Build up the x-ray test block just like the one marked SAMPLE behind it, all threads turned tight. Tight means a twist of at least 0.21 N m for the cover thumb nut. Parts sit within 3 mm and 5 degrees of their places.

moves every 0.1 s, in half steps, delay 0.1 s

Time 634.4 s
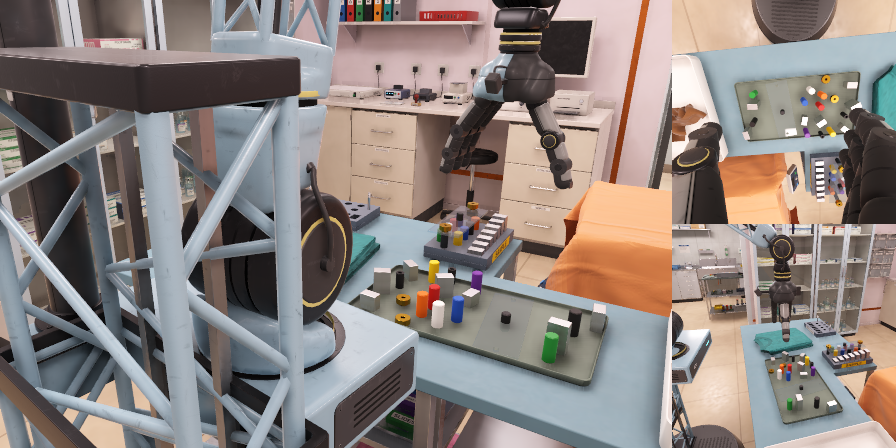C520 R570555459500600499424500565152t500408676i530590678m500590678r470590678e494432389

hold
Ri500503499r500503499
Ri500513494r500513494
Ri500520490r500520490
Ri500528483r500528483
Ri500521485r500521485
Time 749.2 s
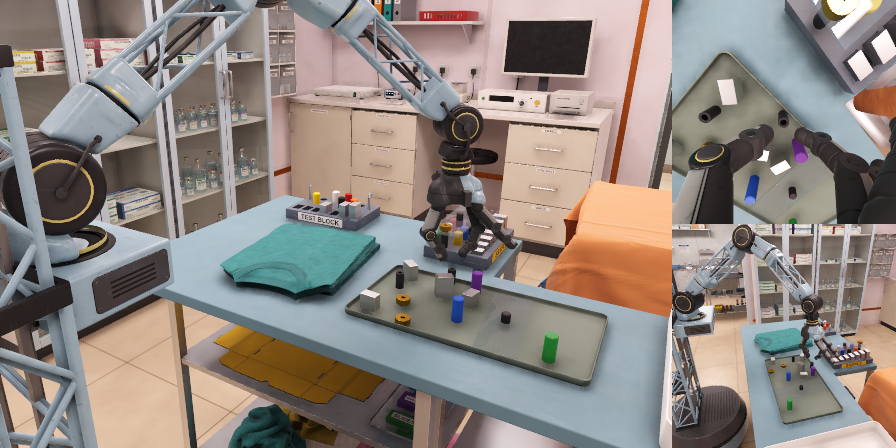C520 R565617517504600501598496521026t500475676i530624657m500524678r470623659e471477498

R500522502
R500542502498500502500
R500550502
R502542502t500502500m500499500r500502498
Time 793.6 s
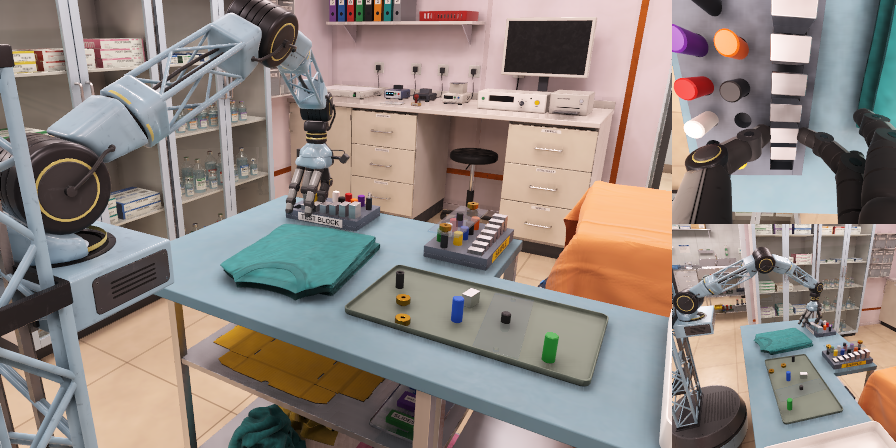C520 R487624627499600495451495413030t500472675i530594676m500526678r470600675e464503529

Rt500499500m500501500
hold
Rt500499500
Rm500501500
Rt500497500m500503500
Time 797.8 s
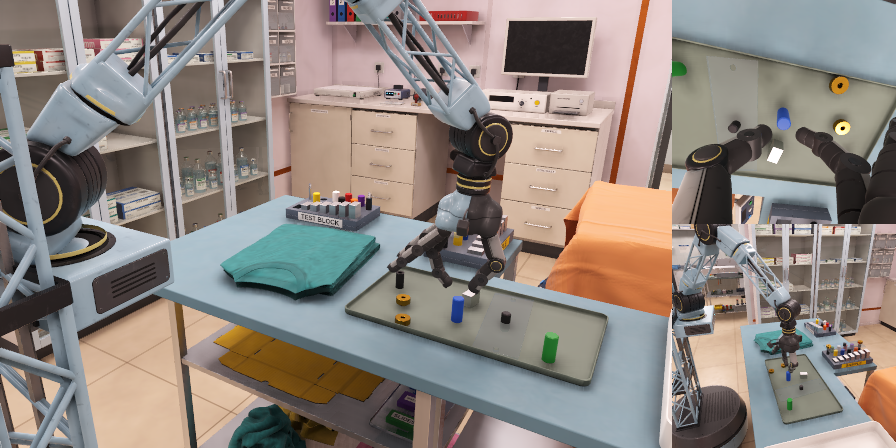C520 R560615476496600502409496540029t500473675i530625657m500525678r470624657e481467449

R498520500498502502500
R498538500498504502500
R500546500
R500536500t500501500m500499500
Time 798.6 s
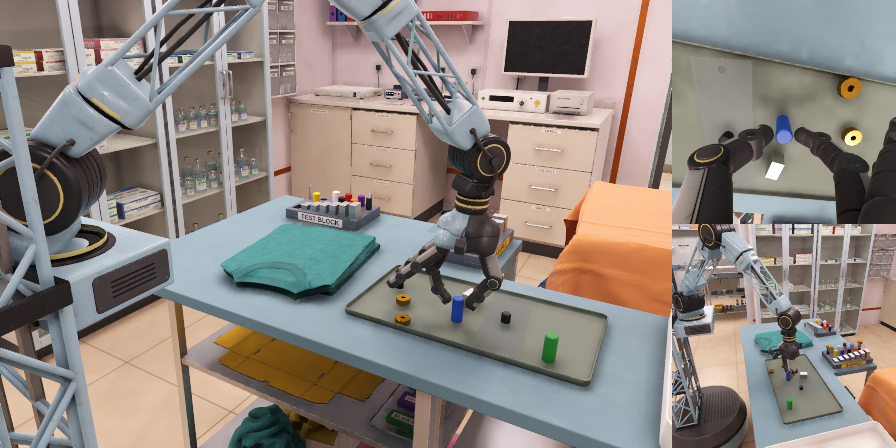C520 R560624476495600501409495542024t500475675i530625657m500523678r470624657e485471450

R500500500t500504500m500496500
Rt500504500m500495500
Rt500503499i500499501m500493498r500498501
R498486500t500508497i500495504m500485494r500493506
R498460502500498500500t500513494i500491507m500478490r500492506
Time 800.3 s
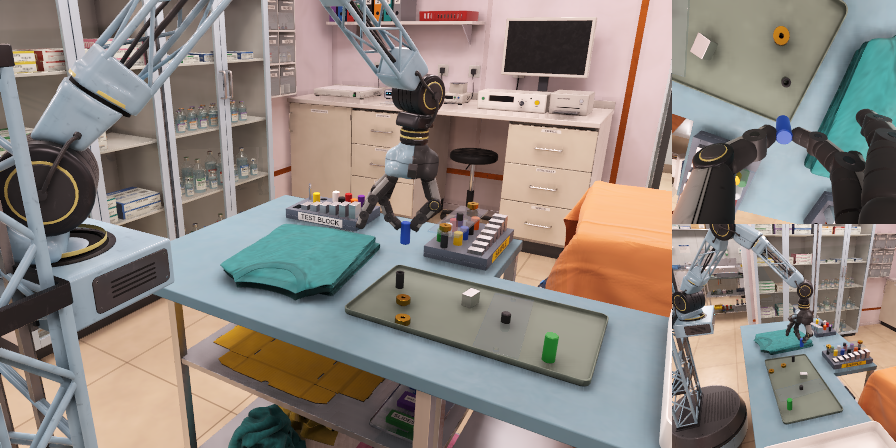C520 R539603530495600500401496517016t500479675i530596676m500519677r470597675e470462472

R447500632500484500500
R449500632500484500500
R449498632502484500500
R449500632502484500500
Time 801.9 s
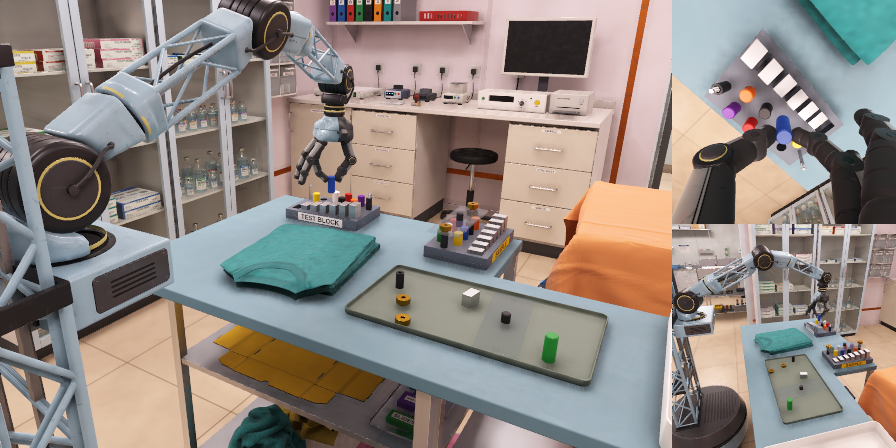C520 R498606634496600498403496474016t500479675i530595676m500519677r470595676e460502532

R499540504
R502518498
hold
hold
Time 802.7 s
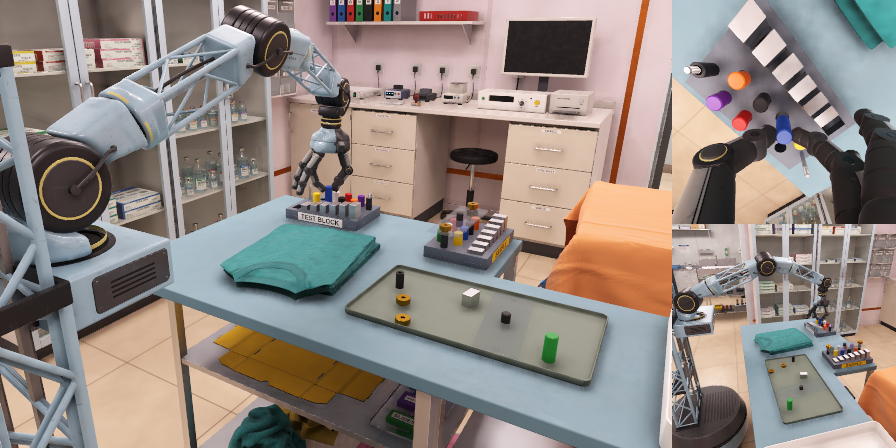C520 R496615638496600499404496472016t500479675i530595676m500519677r470595676e459509535

R502518500
R500526500
R500530500
R500524500
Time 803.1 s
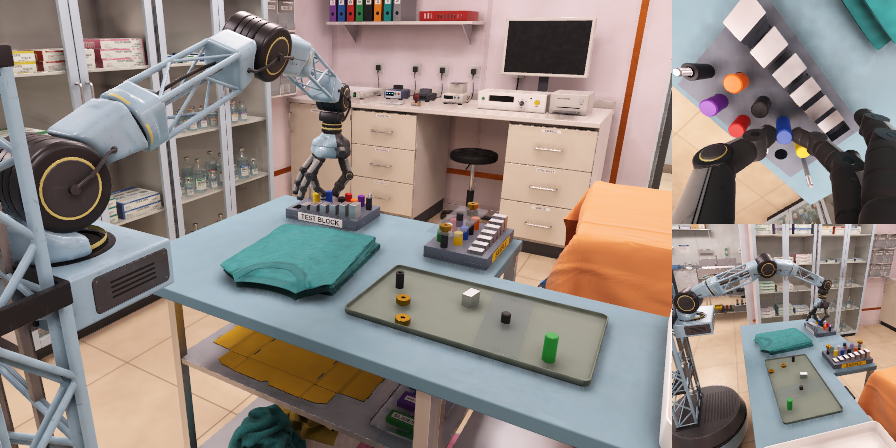C520 R497620638496600498404495473016t500479675i530595676m500519677r470595676e460511536

R500508500
hold
hold
Rt500510496m500484494
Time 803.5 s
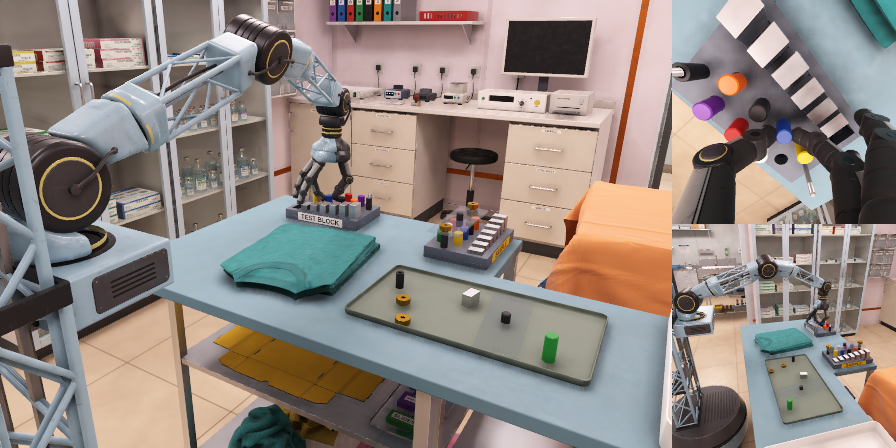C520 R497622638496600498404496473016t500479675i530595676m500519677r470595676e460513537

Rt500503499m500494498
Rt500499500m500501500
hold
Rt500499500
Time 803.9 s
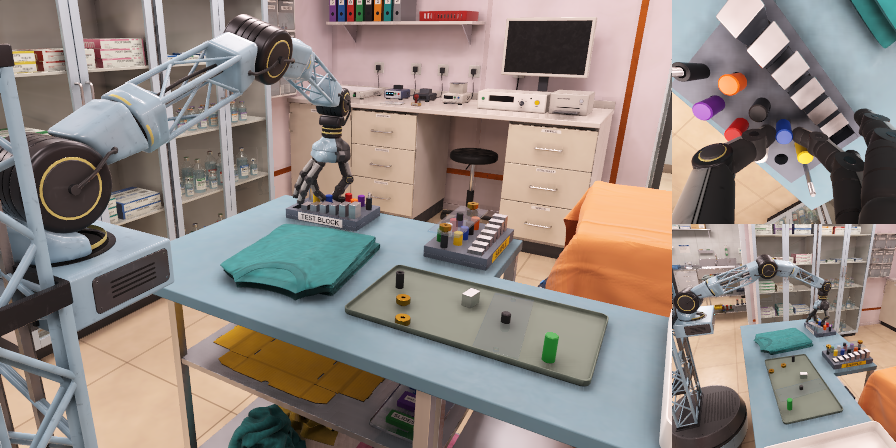C520 R497622638496600498404496473019t500478675i530595676m500520678r470595676e460513537

Rt500499500m500500499
Rt500497500m500502500
Rt500497500m500503500
hold
Ri500513493r500513493
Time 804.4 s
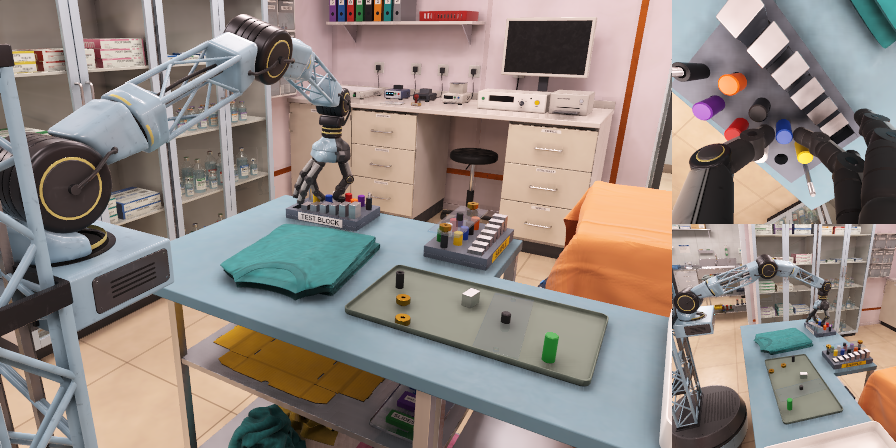C520 R497622638496600498404496473024t500475676i530595676m500523678r470595676e460513537

R500496500t500498500i500519489m500502500r500520489
R500474500500502500500t500495500i500523486m500505500r500520488
R503448491500508500500t500491500i500516489m500508500r500516488
R520432460500526500500i500511492m500507500r500511492
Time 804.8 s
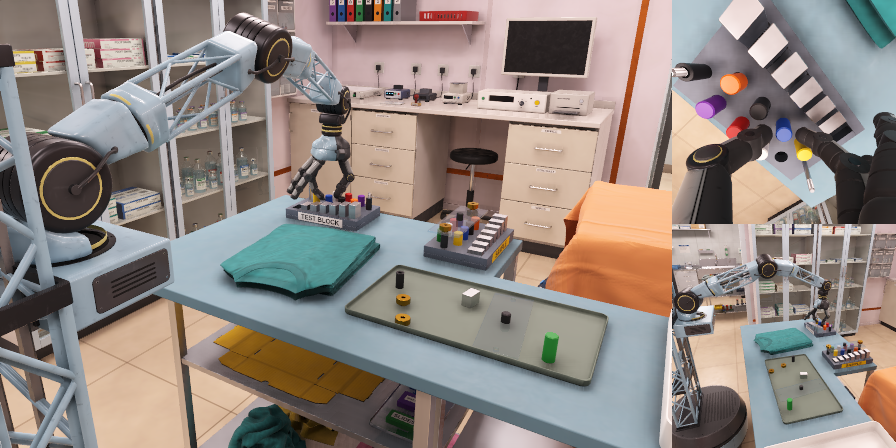C520 R497619638496600498404496474031t500472676i530616664m500526678r470615665e460512536

R540438422500546500500m500505500r500508494
R557460393500560500500i500503497e513406431
R561482378500562502500i500502498e513414429
R562498374498562502500i500504497
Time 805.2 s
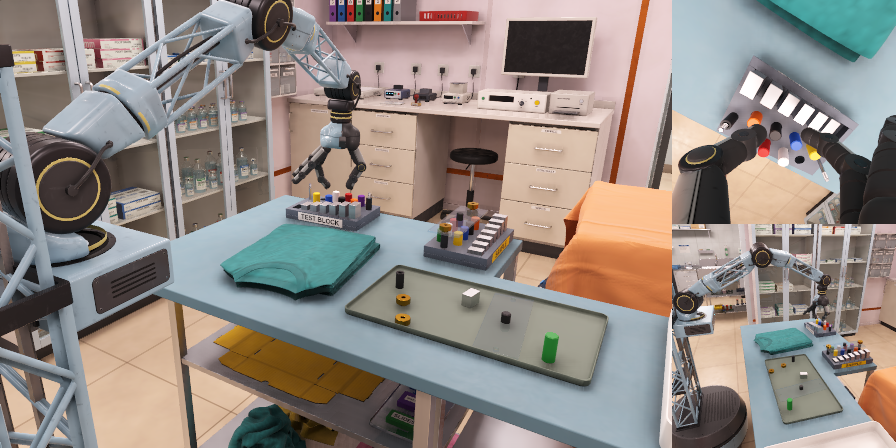C520 R505608622496600500400496506043t500466676i530622660m500532678r470625657e461496526

R564500374498562502500
R565500376498562500500i500502498
R563500376500560500500i500501499
R563500376500560500500
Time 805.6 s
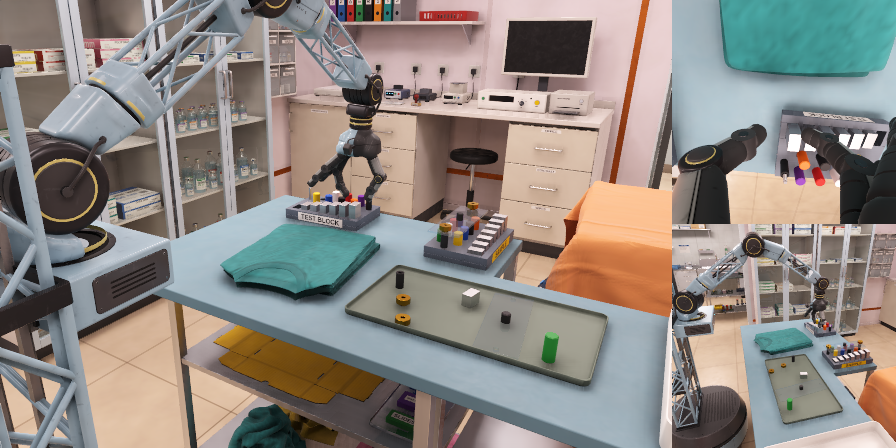C520 R518608596496600502412496548044t500465676i530625657m500533678r470625657e464482513

R565500376498562502500
R563500378498562502500
R563500376498560500500
R562500374500560500500
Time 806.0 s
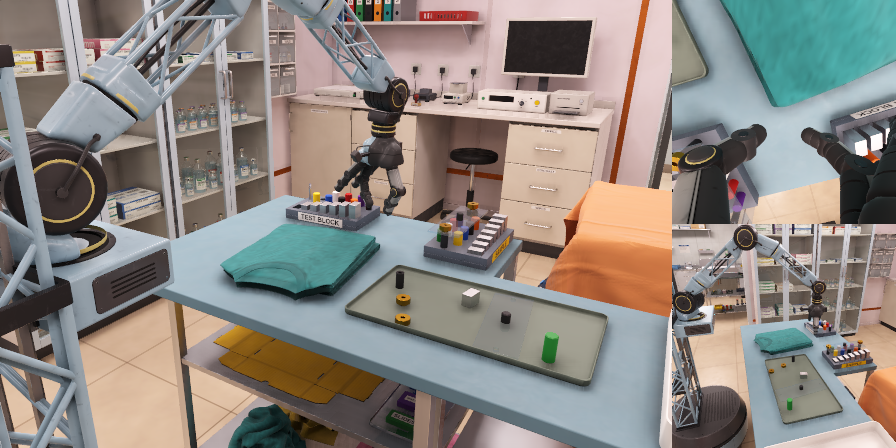C520 R530608571497600503441495581044t500465676i530625657m500533678r470624657e465474501

R563498376500562500500
R563500376498562500500
R565500378498560500500
R563500376498560500500
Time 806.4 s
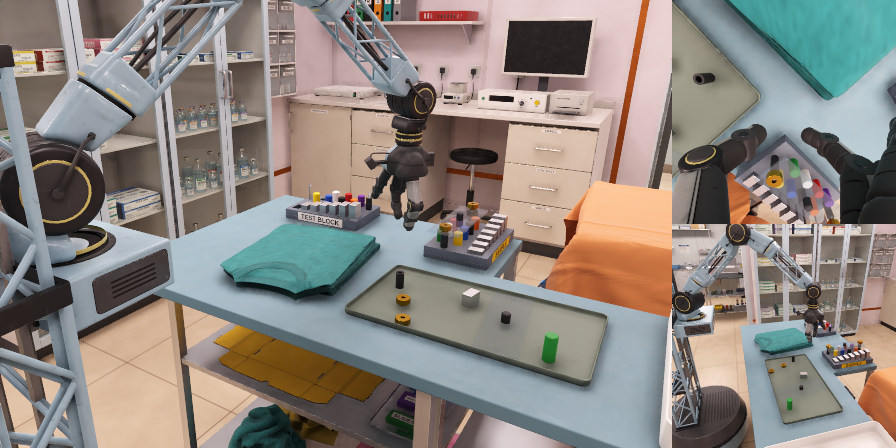C520 R543608546499600504480496598044t500465676i530625657m500533678r470624657e467469492

R563500376500562500500
R563500376500562500500e512496472
R563500378500560500500
R563502376498560500500
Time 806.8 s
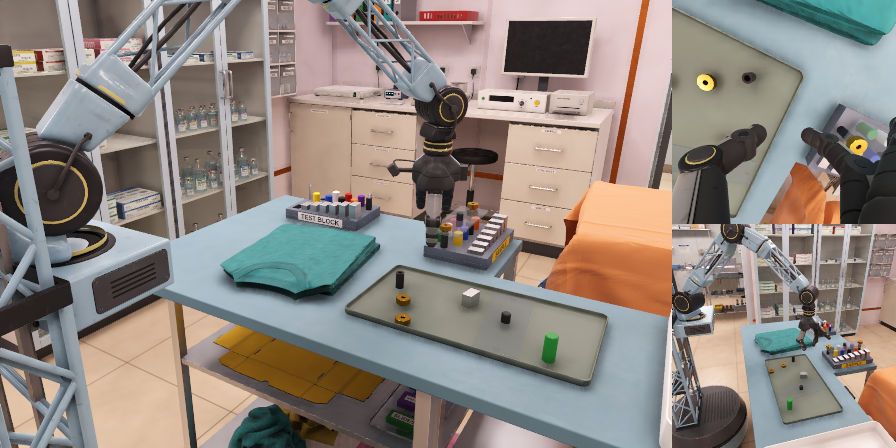C520 R556608521501600505524495597044t500465676i530625657m500533678r470624657e470467484

R561504378498560500500
R555516392500556500500
R546528413500546498500
R528540447500530498500
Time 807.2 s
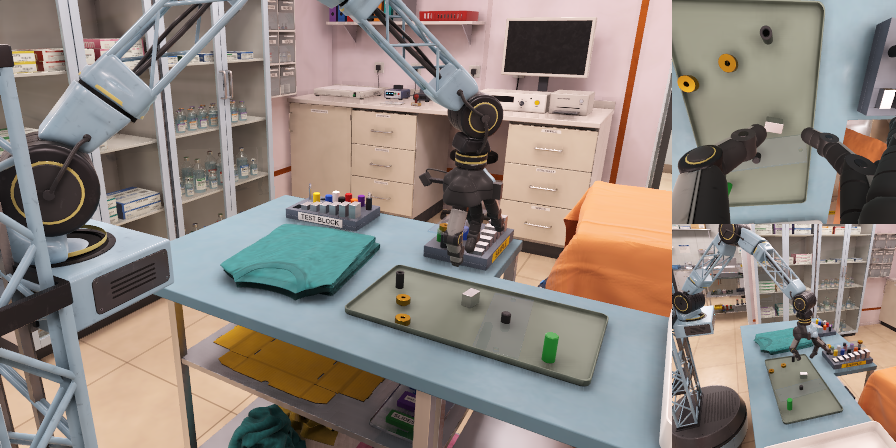C520 R568610498502600504561496579044t500465676i530625657m500533678r470624657e475469479

R511540478498516498500
R500528498
R500510502
hold
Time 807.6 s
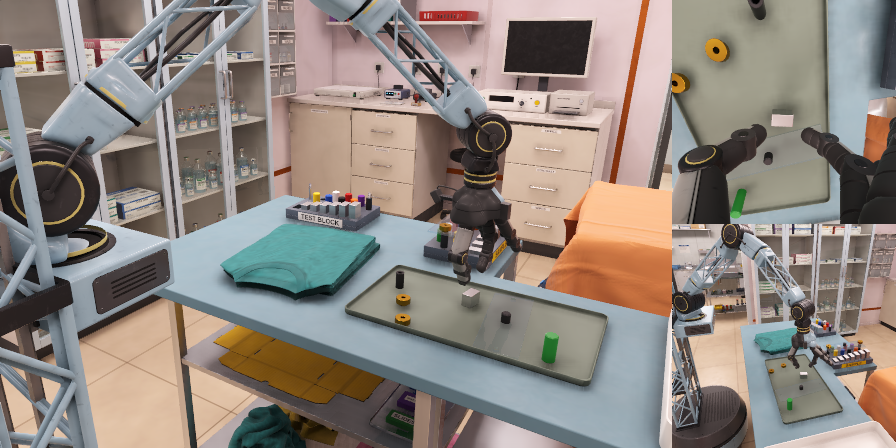C520 R570617493503600503569496573044t500465676i530625657m500533678r470624657e479474479

hold
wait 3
R498500500
hold
hold
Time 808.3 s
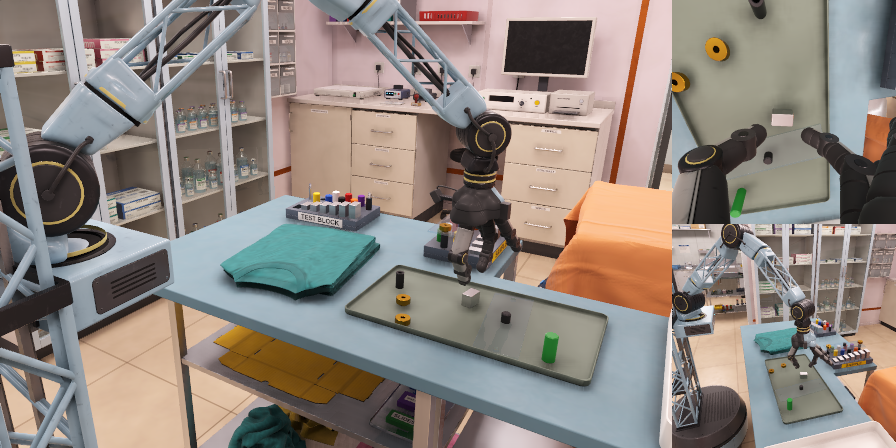C520 R570617493503600503568496573044t500465676i530625657m500533678r470624657e479473479

hold
R500524502500502502500
R498548502500504502500
R498560500
R500548500t500501500m500499500
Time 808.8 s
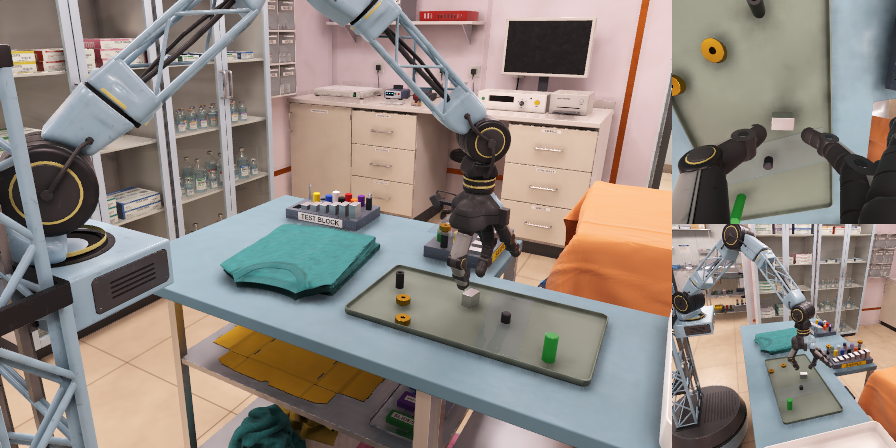C520 R570623493502600503570497572044t500465676i530625657m500533678r470624657e482477480

R500528498t500504500m500495500
R500514500
Rt500504500m500495500
Rt500504500m500495500
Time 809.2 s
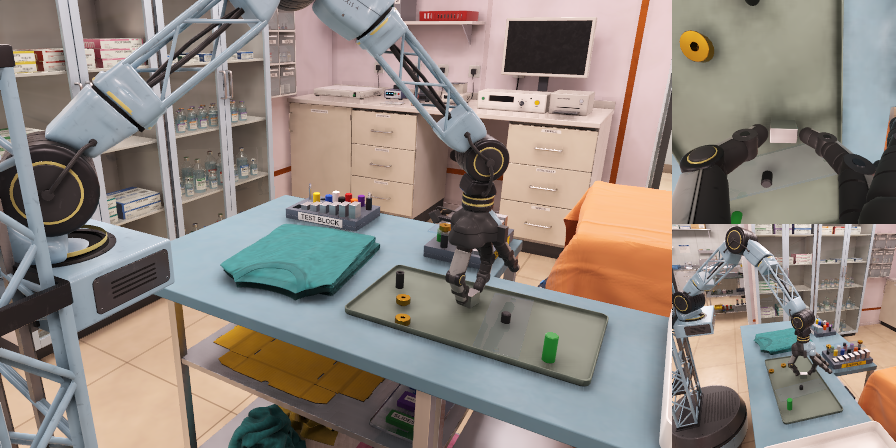C520 R570628493502600503570497572038t500468676i530625657m500529678r470624657e484480480

Rt500504500m500495500
Rt500501500m500499500
Rt500505498i500497503m500492497r500498501
R500484500t500510497i500493506m500483494r500495505
R500458500t500514496i500493506m500478492r500493506
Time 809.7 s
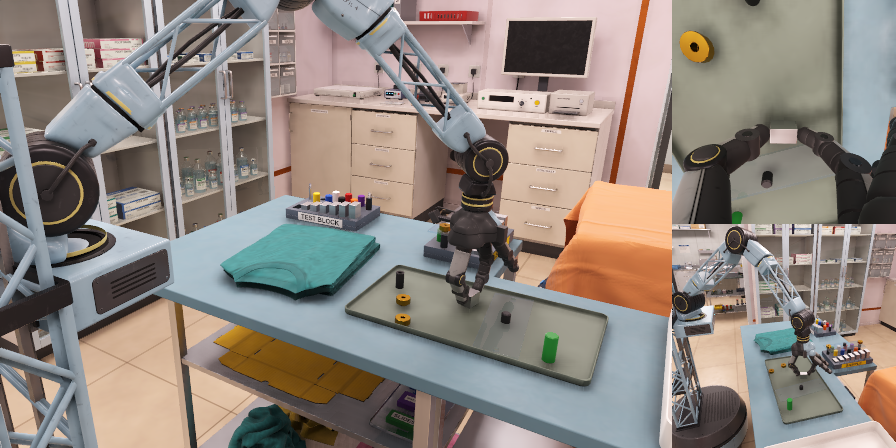C520 R570628493502600503570496572033t500470676i530624657m500526678r470624658e484479480

R493422509500498500500i500492506r500492506
R480394528500496500500t500515496i500492506r500492506
R461398555500494500500i500492506r500492506
R439426587500494500500i500492505r500492505e433454533
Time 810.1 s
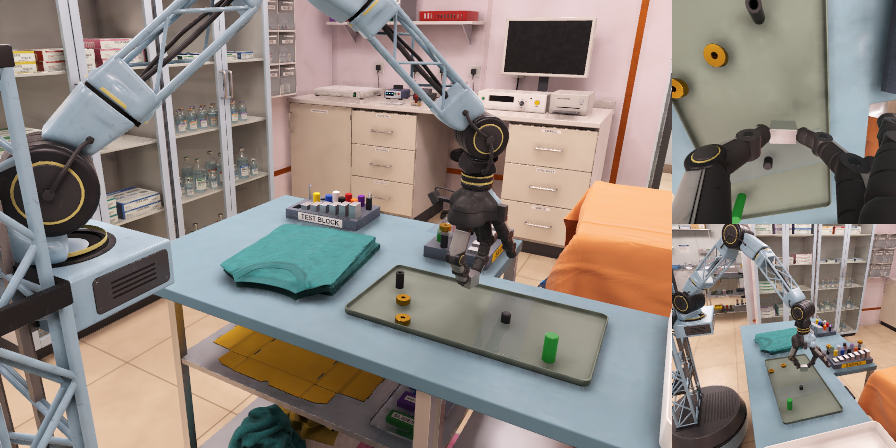C520 R568615495502600503569496572030t500471675i530615665m500525677r470614665e477472479

R425464608500494502500i500492505r500492505
R418488619500494502500i500492505r500492505
R418496617500494500500i500492505r500492504
R418500619500494500500
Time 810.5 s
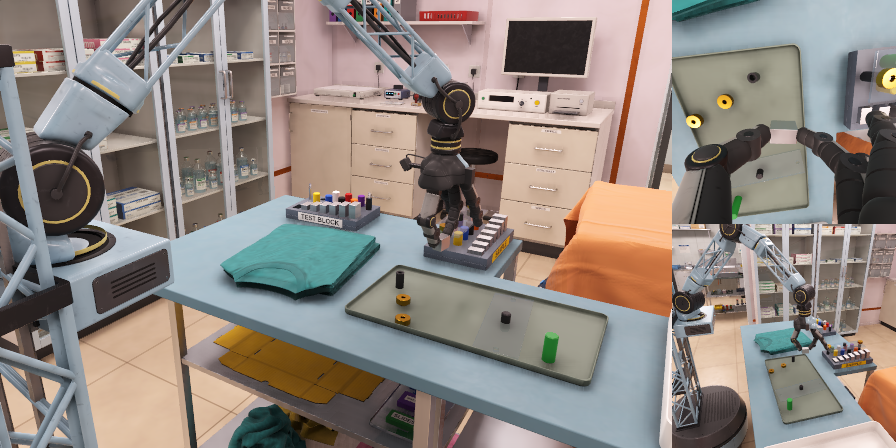C520 R555605515502600503566496575030t500472676i530605671m500525677r470605671e465464487

R417500621500494502500
R416500619500494502500i500499500r500495502
R418500619500494500500
R418500619500492500500
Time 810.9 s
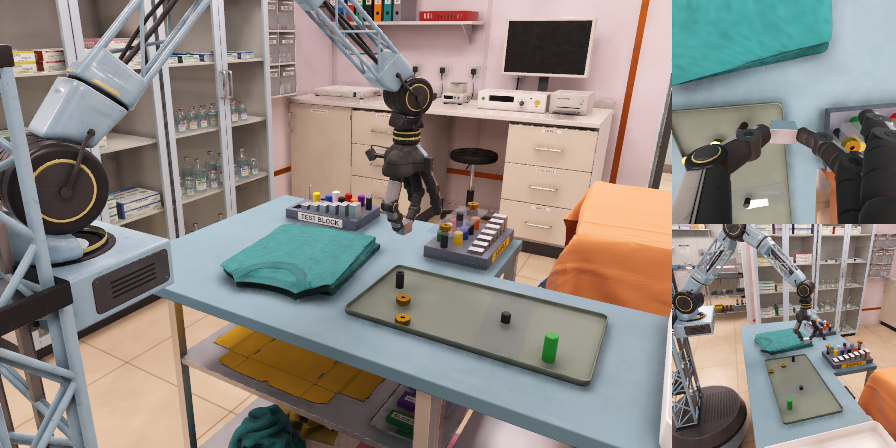C520 R536605542502600503562496578030t500472676i530599675m500525677r470597675e453463499

R418500619500492500500i500497501
R418500617502494502500e454510552
R416498617502494502500i500496501e452512555
R418498619500494500500e456516552
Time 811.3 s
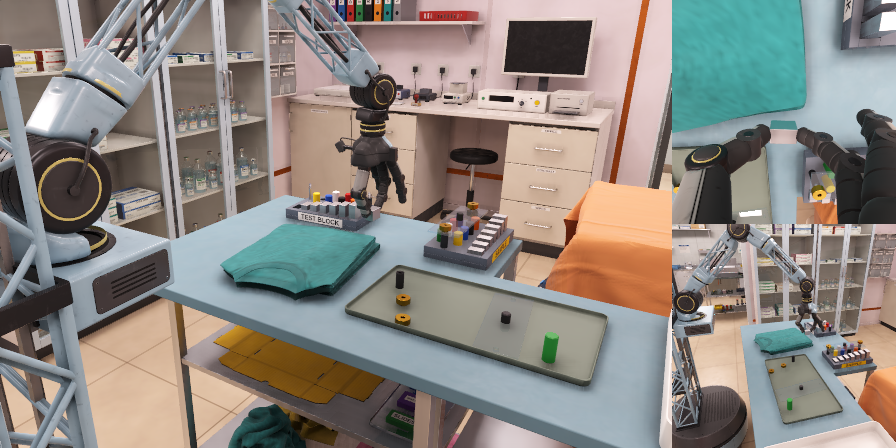C520 R522605563502600503559496581030t500472676i530597675m500525677r470595676e446464507

R418500619500494500500
R418500619502494500500
R418498619502494500500
R418498617500494500500
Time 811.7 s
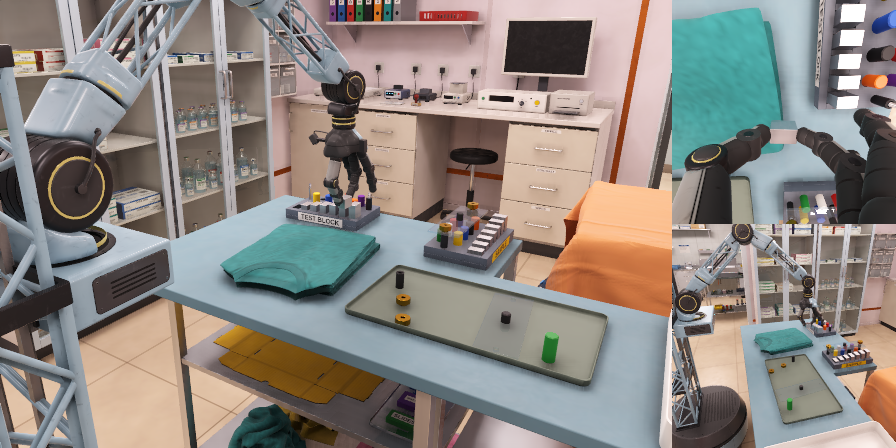C520 R505605588502600503556496583030t500472676i530595676m500525677r470595676e437468517

R418500617500494500500
R418500619502494500500
R418500619502494500500
R418506619502492500500
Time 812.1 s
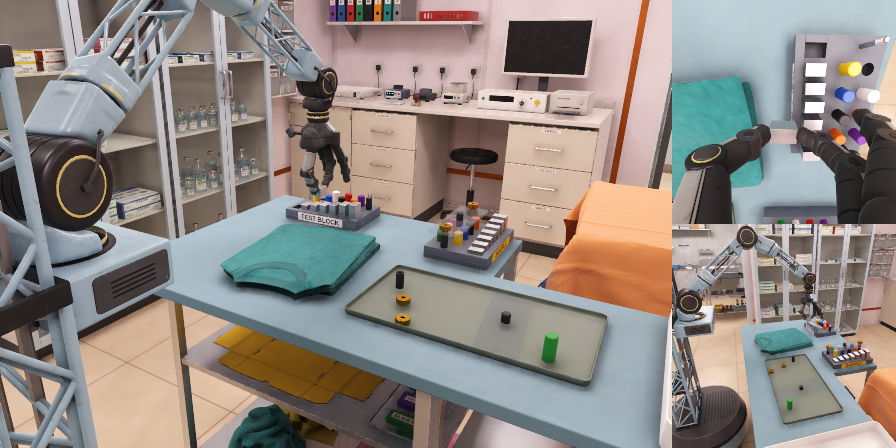C520 R489605612502600503552496585030t500472676i530595676m500525677r470595676e430475528

R430524603
R448550576502496500500
R473564543
R489562518502498502500
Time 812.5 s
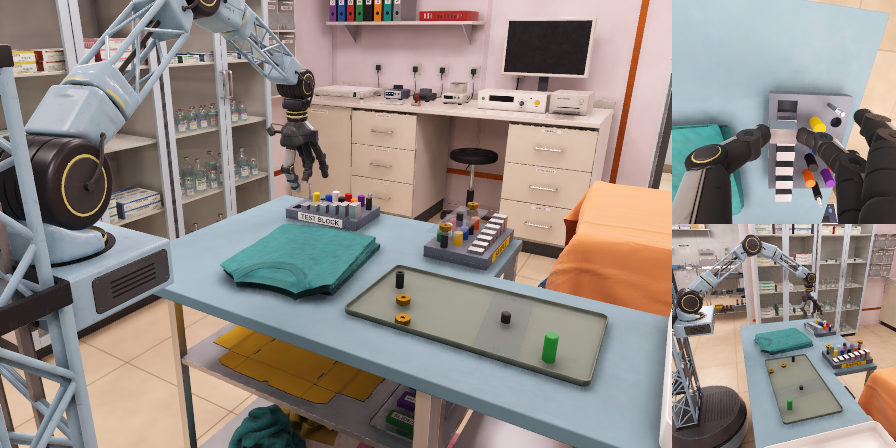C520 R474610632502600503549496587030t500472676i530595676m500525677r470595676e425486539

R498542502
hold
hold
R500498498
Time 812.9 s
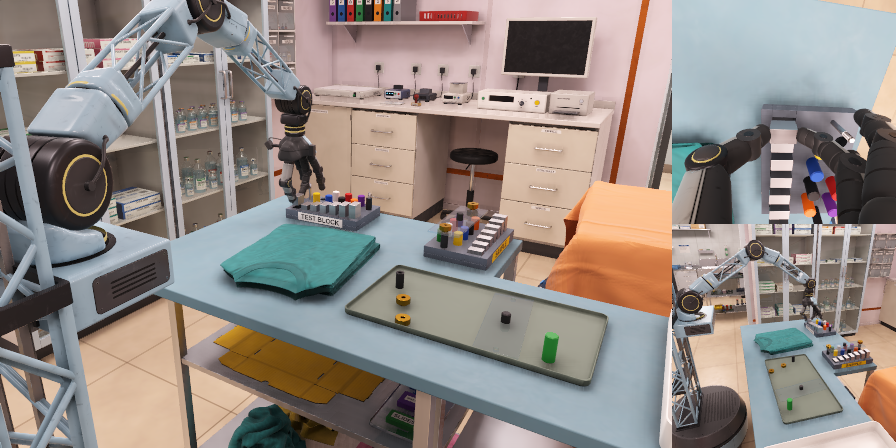C520 R473619635502600504548496588030t500472676i530595676m500525677r470595676e425491542

hold
hold
hold
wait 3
R504504499498502498500
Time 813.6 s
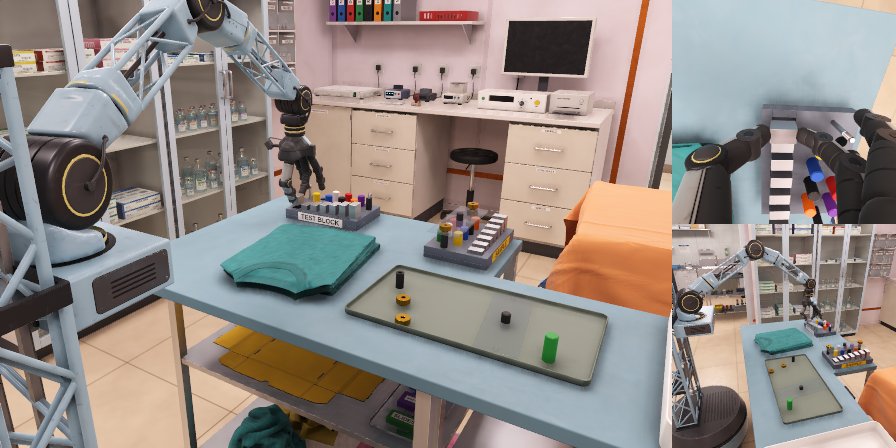C520 R473619634502600504548496588030t500472676i530595676m500525677r470595676e425491542

R504510501
R503516504500502500500
R502516502
R502516500
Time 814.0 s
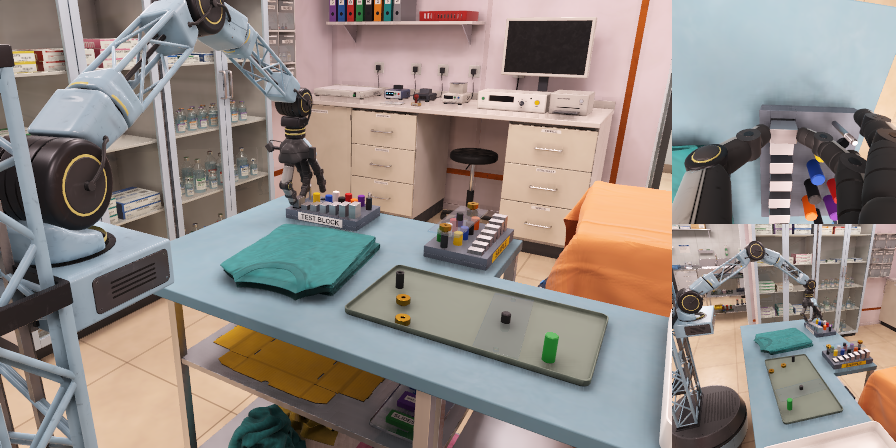C520 R473621635502600504549496587030t500472676i530595676m500525677r470595676e425493543

R500516500
hold
hold
R500498498
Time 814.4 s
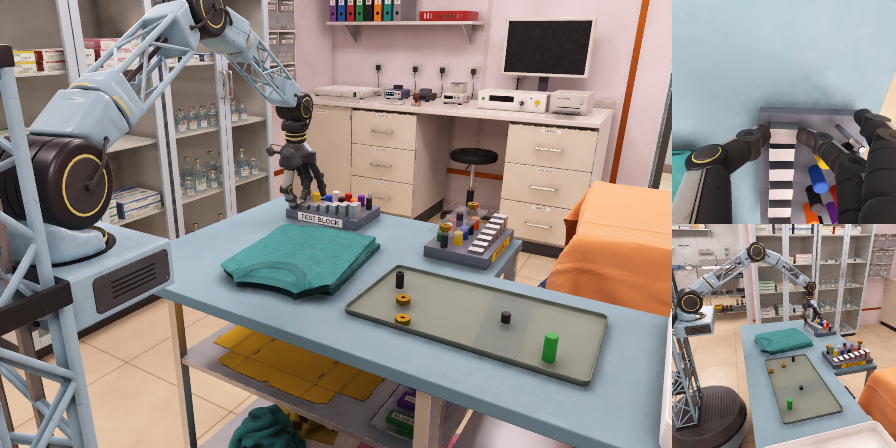C520 R473624635502600504549496587030t500472676i530595676m500525677r470595676e426494544

hold
hold
Rt500507498m500489497
Rt500501500m500499500
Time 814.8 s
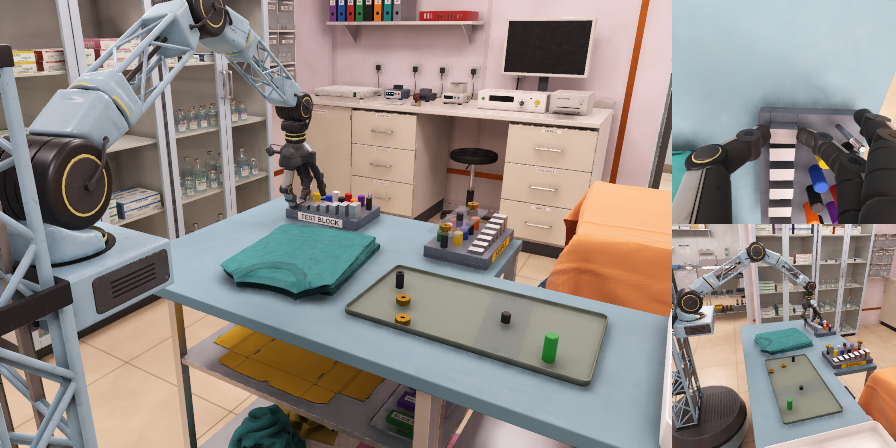C520 R473624635502600504549496587030t500472676i530595676m500525678r470595676e426494544

Rt500499500m500501500
hold
Rt500499500
Rt500499500i500502499m500500499r500502499
